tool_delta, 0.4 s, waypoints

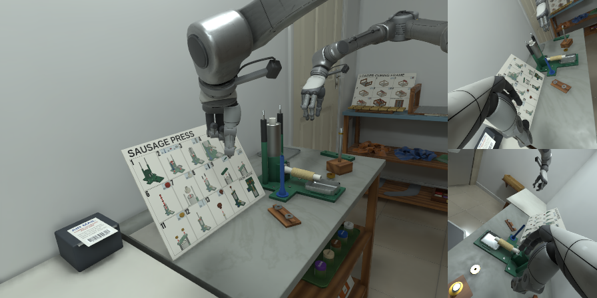R 329 223 1086, -2 100 -1, -66 -2 -75, 58, tips 12 13 134, 26 88 135, 6 88 135, -11 43 71. L -2 180 565, 0 100 0, 10 0 -100, 20, tips 16 -25 122, 17 -76 123, 7 -47 80, -11 -43 71. Base. Camera 1202, -2 30 96, 100 7 0

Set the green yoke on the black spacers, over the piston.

R506381583501500511501t500500500i500500500m500500500r500500500 L500500500500500500499m500500500r500500500 B500500500
